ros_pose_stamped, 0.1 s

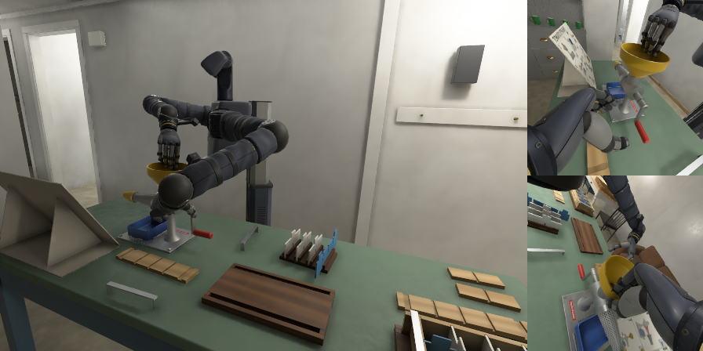R 252 273 265, 3 15 -99, -19 97 15, 1, tips 16 34 124, 20 51 126, 3 49 124, -12 48 122, -28 51 109. L 211 510 180, -36 -61 -71, -84 54 -4, 66, tips 15 -6 124, 21 -88 126, 4 -86 126, -12 -86 122, -28 -91 109. Base. Camera 128 1277 487, -20 -95 -25, -98 20 3
right_pose: {position: {x: 0.2517, y: 0.2734, z: 0.2649}, orientation: {x: -0.096, y: 0.992, z: 0.075, w: 0.021}}
right_gripper: {position: 0.0009}
right_thumb: {thumb_x: 0.0161, thumb_y: 0.0344, thumb_z: 0.1241}
right_index: {index_x: 0.0203, index_y: 0.0514, index_z: 0.1259}
right_middle: {middle_x: 0.0028, middle_y: 0.0491, middle_z: 0.1235}
right_ring: {ring_x: -0.0123, ring_y: 0.0481, ring_z: 0.1216}
right_little: {little_x: -0.0276, little_y: 0.0508, little_z: 0.1092}
left_pose: {position: {x: 0.2114, y: 0.5102, z: 0.1798}, orientation: {x: 0.435, y: -0.816, z: 0.199, w: 0.325}}
left_gripper: {position: 0.0655}
left_thumb: {thumb_x: 0.0145, thumb_y: -0.0064, thumb_z: 0.1244}
left_index: {index_x: 0.0211, index_y: -0.0877, index_z: 0.1256}
left_middle: {middle_x: 0.0041, middle_y: -0.0861, middle_z: 0.1259}
left_ring: {ring_x: -0.0125, ring_y: -0.0857, ring_z: 0.1222}
left_little: {little_x: -0.0284, little_y: -0.0910, little_z: 0.1087}
base: {forward: 0.0000, left: 0.0000, turn_left: 0.000}

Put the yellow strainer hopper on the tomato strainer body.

right_pose: {position: {x: 0.2482, y: 0.2751, z: 0.3026}, orientation: {x: -0.092, y: 0.993, z: 0.067, w: 0.023}}
right_gripper: {position: 0.0189}
right_thumb: {thumb_x: 0.0156, thumb_y: 0.0241, thumb_z: 0.1235}
right_index: {index_x: 0.0208, index_y: 0.0679, index_z: 0.1250}
right_middle: {middle_x: 0.0023, middle_y: 0.0651, middle_z: 0.1240}
right_ring: {ring_x: -0.0124, ring_y: 0.0641, ring_z: 0.1221}
right_little: {little_x: -0.0281, little_y: 0.0664, little_z: 0.1097}
left_pose: {position: {x: 0.2112, y: 0.5101, z: 0.1801}, orientation: {x: 0.435, y: -0.816, z: 0.199, w: 0.325}}
left_gripper: {position: 0.0692}
left_thumb: {thumb_x: 0.0145, thumb_y: -0.0045, thumb_z: 0.1241}
left_index: {index_x: 0.0210, index_y: -0.0889, index_z: 0.1255}
left_middle: {middle_x: 0.0041, middle_y: -0.0892, middle_z: 0.1254}
left_ring: {ring_x: -0.0124, ring_y: -0.0901, ring_z: 0.1214}
left_little: {little_x: -0.0281, little_y: -0.0911, little_z: 0.1088}
base: {forward: -0.0001, left: 0.0000, turn_left: 0.001}
